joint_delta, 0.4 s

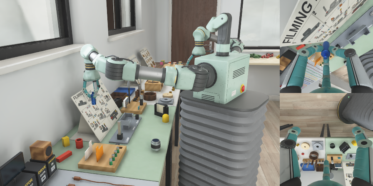R joints 114 71 -87 118 -124 139 87, 367 -370 318, 0 0 -100, 0 100 0, 142, tips 0 -82 147, 71 41 147, -71 41 147. L joints 103 49 -93 67 -127 123 -101, 571 414 259, -1 0 -100, 24 -97 0, 18, tips 0 15 145, 15 -9 146, -15 -9 145. Torso joints 432. Base. Camera -499 1171 670, 65 -70 -30, -73 -68 -2

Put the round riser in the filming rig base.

R500500500499500500499500i500500500 L483478528531488510662485t500477486i468517476m530515478 B500500500
